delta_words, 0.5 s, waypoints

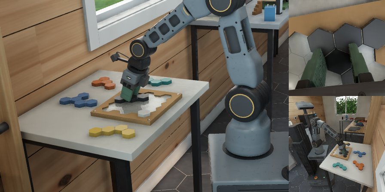R -98 619 1561, -33 93 18, 47 0 88, 39. Camera 654, -3 37 93, 100 7 0

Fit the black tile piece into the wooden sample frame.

R down 1 tipaway 0 open 15
